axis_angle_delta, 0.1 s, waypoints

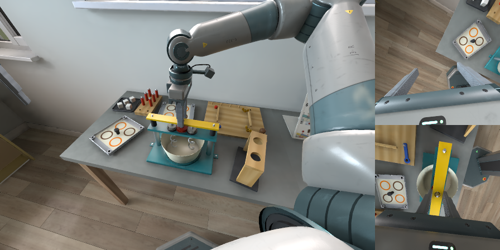R 512 -161 203, 1 1 -100, -83 56 0, 34. L 679 387 312, 0 0 -100, 0 -100 0, 128. Base. Head -22 44. Camera 132 -30 566, 66 -27 -70, -37 -93 0

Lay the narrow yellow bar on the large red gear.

right position: 0.1 0.0 -0.7; rotation: -0.68 0.46 0.57 0.6; gripper: 2.1
left position: 0.0 0.0 0.0; rotation: 0.52 -0.86 -0.01 0.1
base: 0.0 0.0 0.1
head: 0.1 0.0
